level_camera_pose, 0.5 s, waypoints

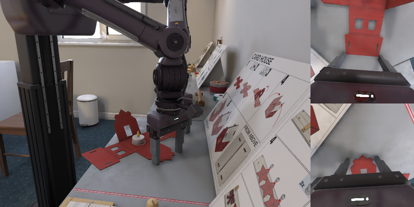R 36 298 526, 0 100 0, -72 0 -69, 78. L 72 298 726, 0 100 0, -69 0 73, 101. Base. Camera 310, 0 29 96, 100 -1 0
R509575382500600500428500431078 L518575431500600500431500573101 B500500500

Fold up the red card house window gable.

R509575381500600500428500431071 L518575432500600500431500572099
